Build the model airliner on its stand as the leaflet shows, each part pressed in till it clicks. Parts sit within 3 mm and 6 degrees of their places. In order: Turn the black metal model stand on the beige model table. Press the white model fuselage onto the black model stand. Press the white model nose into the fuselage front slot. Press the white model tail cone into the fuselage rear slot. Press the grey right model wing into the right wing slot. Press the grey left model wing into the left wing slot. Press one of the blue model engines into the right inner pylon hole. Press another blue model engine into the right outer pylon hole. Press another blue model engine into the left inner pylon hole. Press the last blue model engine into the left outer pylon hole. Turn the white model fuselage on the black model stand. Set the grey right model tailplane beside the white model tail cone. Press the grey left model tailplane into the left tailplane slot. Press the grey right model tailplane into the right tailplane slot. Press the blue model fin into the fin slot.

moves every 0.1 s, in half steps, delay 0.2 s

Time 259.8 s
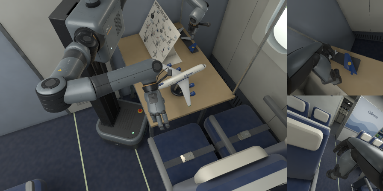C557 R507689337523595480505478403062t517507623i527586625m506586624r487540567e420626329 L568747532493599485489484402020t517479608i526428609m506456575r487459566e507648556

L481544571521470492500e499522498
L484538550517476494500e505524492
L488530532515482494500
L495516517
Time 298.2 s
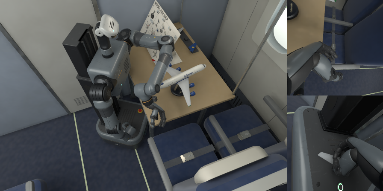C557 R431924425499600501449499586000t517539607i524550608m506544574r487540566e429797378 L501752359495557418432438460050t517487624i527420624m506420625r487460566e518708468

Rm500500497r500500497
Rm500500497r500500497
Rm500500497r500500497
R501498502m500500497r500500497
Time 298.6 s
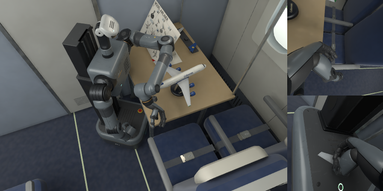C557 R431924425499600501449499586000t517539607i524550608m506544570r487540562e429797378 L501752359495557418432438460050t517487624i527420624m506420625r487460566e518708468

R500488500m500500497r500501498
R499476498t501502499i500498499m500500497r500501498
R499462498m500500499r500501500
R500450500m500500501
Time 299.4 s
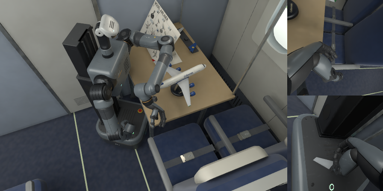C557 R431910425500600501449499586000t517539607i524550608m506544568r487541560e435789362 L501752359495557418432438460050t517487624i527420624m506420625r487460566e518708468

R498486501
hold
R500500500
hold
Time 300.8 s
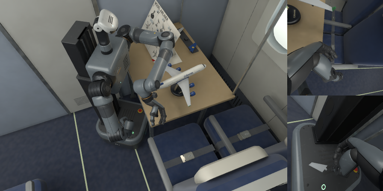C557 R431893425499600501449499586000t517538607i524550608m506544569r487541561e438774358 L501740359495557418432438460050t517487624i527420624m506420625r487460566e518697468

R500454500t501502500e502456499 L500454500e500456500
R500458500e500458500 L500458500e500456500
R501458502e500460500 L500458500e500458500
R500460500i500498499e498460501 L500460500e500460500
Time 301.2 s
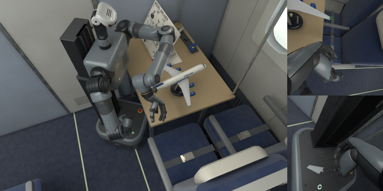C557 R431884425499600501449499586000t517539607i524550608m506544569r487541561e438764357 L501731359495557418432438461050t517487624i527420624m506420625r487460566e518687468

R500460500e500458500 L500458500e500460500
R500460500t500501499e501460502 L500460500e500460500
R501458502e502458499 L500458500e500458500
R500458500i500499499e500458500 L498458501e501458502
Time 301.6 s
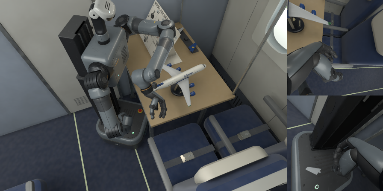C557 R431875425499600501449499586000t517539607i524550608m506544569r487541561e438756357 L501722359495557418432438460050t517487624i527420624m506420625r487460566e518678468

R500460500e498458501 L501460502e501458502
R500458500e500458500 L500458500e501458502
R500458500e500458500 L500458500e500458500
R500460500t501502500i500498500e498460501 L498460501e500460500
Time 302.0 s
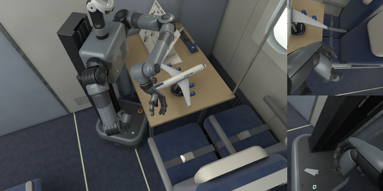C557 R431865425499600501449499586000t517539607i524550608m506544569r487541561e438747357 L501712359495557418432438460050t517487624i527420624m506420625r487460566e518669468

R500458500e500460500 L500458500e500460500
R500458500i500498499e500458500 L500458500e500460500
R500458500e500458500 L500458500e500458500
R500460500e499460503 L500460500e500458500
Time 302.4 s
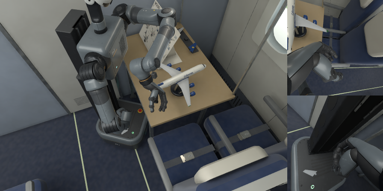C557 R431857425499600501449499586000t517539607i524550609m506544569r487541561e438738357 L501704359495557418432438460050t517487624i527420624m506420625r487460566e518660468

R500460500i500498499e501458502 L500458500e500458500
R500458500e498458501 L500458500e501458502
R501454502i500499499e499456498 L498456501e501456502
R500458500e500458500 L499458503e501458502
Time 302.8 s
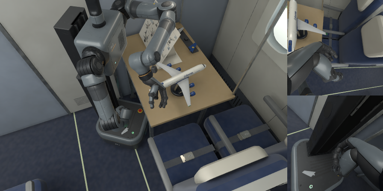C557 R431847425499600501449499586000t517539607i524550609m506544569r487541561e438728357 L501694359495557418432438461050t517487624i527420624m506420625r487460566e518651468

R500460500e500458500 L501458502e501458502
R500460500e500460500 L500460500e500458500
R500460500t500501499e500460500 L500460500e500460500
R500458500e500458500 L500458500e500460500
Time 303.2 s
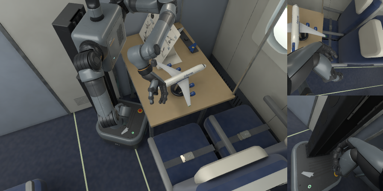C557 R431839425499600501449499586000t517539607i524550608m506544569r487541561e438720357 L501686359495557418432438460050t517487624i527420624m506420625r487460566e518642468

R500458500e500458500 L500458500e500458500
R500462500e499460503 L500462500e500460500
R500470500e494466507 L500468500e500464500
R499476503t501502499i500498499e494472507 L500476500e500470500
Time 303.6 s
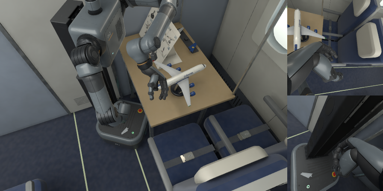C557 R431830425499600501449499586000t517539607i524550608m506544569r487541561e438711357 L501677359495557418432438460050t517487624i527420624m506420625r487460566e518633468

R498482501e497482503 L500484500e500480500
Re500490500
hold
L500498500
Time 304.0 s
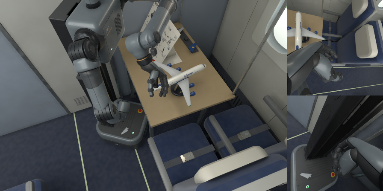C557 R431826425499600501449499586000t517539607i524550608m506544569r487541561e437706358 L501673359495557418432438460050t517487624i527420624m506420625r487460566e518628468

hold
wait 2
Lt500501500i500498501m500502499
Lt500508501i501491502m500515492
Lt500517500i502482501m500531475
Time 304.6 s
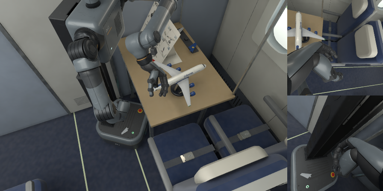C557 R431826425499600501449499586000t517539607i524550608m506544569r487541561e437706358 L501673359495557418432438460050t517487624i527420625m506420625r487460566e518628468

Lt500523498i502479498m500530462
Lt500519497i501484497m500520461
Lm500506478
Lm500503491
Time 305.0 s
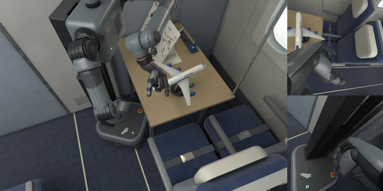C557 R431826425499600501449499586000t517539607i524550608m506544569r487541561e437706358 L501673359495557418432438460068t517510622i529397624m506455583r487460566e518628468

Rt500501499 Lm500501495
Ri500499499
Rt500501500 Lt500498501i500501501
L509506512499500509500t500487502i499511501
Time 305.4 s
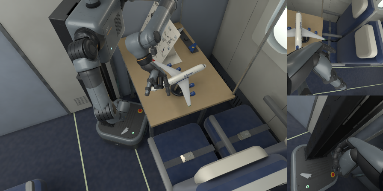C557 R431826425499600501449499586000t517539607i524550608m506544569r487541561e437706358 L501673359495557418432438460071t517513622i529395624m506456576r487460566e518628468

L525516527499500520500t500483500i498517500
L547524547496504529500t500484496
L564530564494512536500t500488490i499511491
L573532578496514536500t500488486i499512485
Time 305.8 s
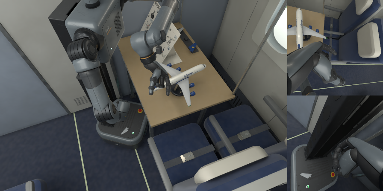C557 R431826425499600501449499586000t517539607i524550608m506544569r487541561e437706358 L507676366485554417442427463045t517495621i527412624m506456575r487460566e523634476

Rt501502499i500498499 L573530584498510530500t501493496i500505498m500500499
L565528585502506523500t501496500i500503500m500500497r500500498
L561530584505504519500t500498496i500501495m500501500r500499500
L558530588508502516500t500500499i500501497m500500501
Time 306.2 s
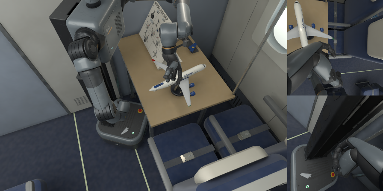C557 R431826425499600501449499586000t517539607i524550608m506544569r487541561e437706358 L522683385469549418456416467032t518486614i527420618m506456574r487460566e529646499

L558528589509500512500t500498499i500502499m500500498r500499498
L557528592510498511500t500500497i500501497m500500501r500500501
L553528593512496510500t500500499i500501498m500500501r500501500
L552526594512494509500t500498499i500502498m500500498r500500499
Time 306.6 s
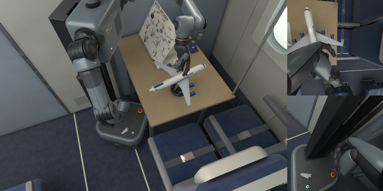C557 R431826425499600501449499586000t517539607i524550608m506544569r487541561e437706358 L533688402464550421464415463029t517484611i527422614m506456573r487459565e527650517

L549526593513494506500t500502500i500498500m500500501r500500501
L549528593513494506500t500499499i500501499m500500499r500499500
L548528595513492506500t500501498i500499498m500500502r500500502
L547528598515490505500t500499500i500500499r500501500
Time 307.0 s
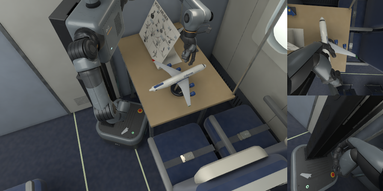C557 R431826425499600501449499586000t517539607i524550608m506544569r487541561e437706358 L543694422465555424470417454029t517485610i527422611m506457574r487459566e523651530

L543528599515490505500t500498500i500502499m500500497r500500498
L540530598515490505500t499500500i500500499m500499500r500501500
L540530596516488503500t500498499i500502499m500500498r500500499
Ri500499500 L538530597518486502500t500501499i500499500m500500502r500500502
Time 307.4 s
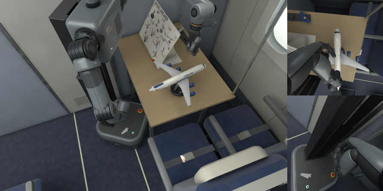C557 R431826425499600501449499586000t517539607i524550608m506544569r487541561e437706358 L554702447469562428478421442027t517484609i527424609m506456573r487460565e518650541

L536530600516484503500i500499500
L533530601516484503500
Ri500498499 L530530600518484502500
L528532600518482502500
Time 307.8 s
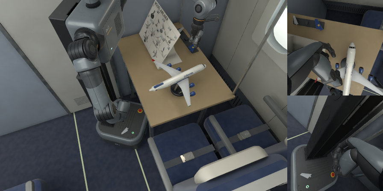C557 R431826425499600501449499586000t517539607i524550609m506544569r487541561e437706358 L560708466475568432486428433028t517484608i527423609m506456574r487460567e513648549

L526534601518480502500
L525534602520478501500
L522534601520478501500
L519536599520476503500
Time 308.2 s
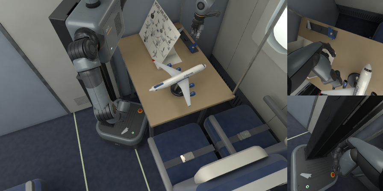C557 R431826425499600501449499586000t517539607i524550608m506544569r487541561e437706358 L566715488483577438498437422028t517484608i527423609m506456575r487460567e508646555

L515536599520476503500
L511538600520474501500
L509540601522472501500
L505542600522470503500
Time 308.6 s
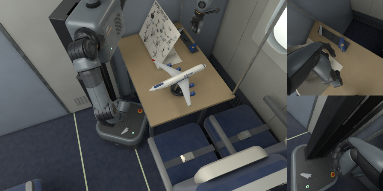C557 R431826425499600501449499586000t517539607i524550608m506544569r487541561e437706358 L570723510492585448514449415028t517484608i527423609m506456575r487460567e505646558

L502542599522470503500
L495544598524468502500
L490546595525466499500
L485548593525464499500
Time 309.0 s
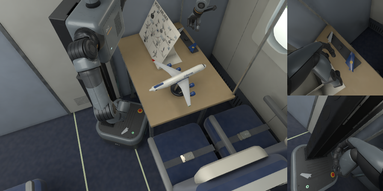C557 R431826425499600501449499586000t517539607i524550608m506544569r487541561e437706358 L571733532501592461535464414028t517484608i527423609m506456575r487460567e503648559

L478552591526462501500e498512501
L469554584528462500500e501512497
L464552575527464499500
Ri500499499 L461550568525466497500
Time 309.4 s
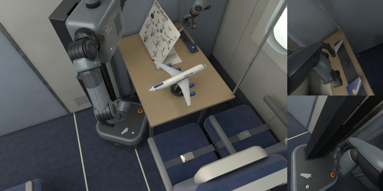C557 R431825425499600501449499586000t517539607i524550608m506544569r487541561e438706358 L565745554509598484561482423028t517484608i527423609m506456575r487460567e502650560

L461550561523468498500
L464546554523470500500
L468542546522474501500
L474536535517478500500
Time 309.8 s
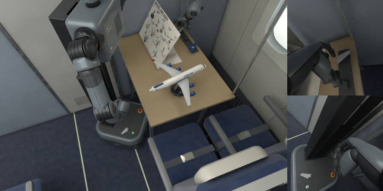C557 R431826425499600501449499586000t517539607i524550608m506544569r487541561e437706359 L557756568511599504578494438028t517484608i527423609m506456575r487460567e502655559

L479532525513480502500
L488522515509486501500
L496510506504494501500
hold
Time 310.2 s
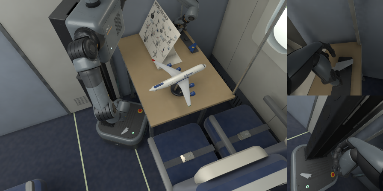C557 R431826425499600501449499586000t517539607i524550608m506544569r487541561e437706359 L553762573509599513585499447028t517484608i527423609m506456575r487460567e503661557

L499498498
L499498498
hold
hold
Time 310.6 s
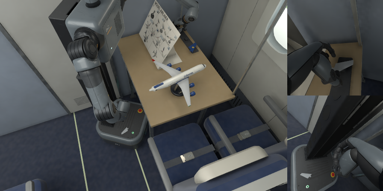C557 R431826425499600501449499586000t517539607i524550608m506544569r487541561e437706359 L553762573509599514585499448028t517484608i527423609m506456575r487460567e503661557

hold
L502500499
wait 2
L500500500
hold
L500504500
L497520497501500502500
L492536496499500504500
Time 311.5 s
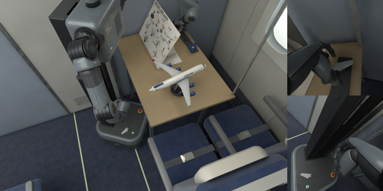C557 R431826425499600501449499586000t517539607i524550608m506544569r487541561e437706359 L554762573509599514585499448028t517484608i527423609m506456575r487460567e504661557

L495538498
L498528501
L500514500
hold
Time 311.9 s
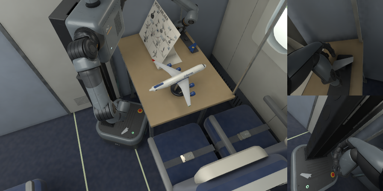C557 R431826425499600501449499586000t517539607i524550608m506544569r487541561e437706359 L553769572507599513585501448028t517484608i527423609m506456575r487460567e505667553

hold
hold
Ri500498499 L503498501501500502500
L503498503
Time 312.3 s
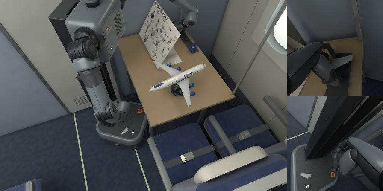C557 R431826425499600501449499586000t517539607i524550608m506544569r487541561e437706359 L553770573507599513585501448028t517484608i527423609m506456575r487460567e505667553

hold
hold
Lt500497500i500503500
Lt500495500i500505500
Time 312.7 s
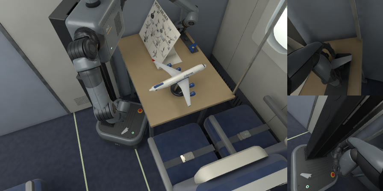C557 R431826425499600501449499586000t517539607i524550608m506544569r487541561e437706359 L553770573506599514585502448028t517484608i527423609m506456575r487460567e505667553

L501500502
Lt500496500i500505500
L500500500i500505500
Lt500498499i500505500
Lt500498499i500505500
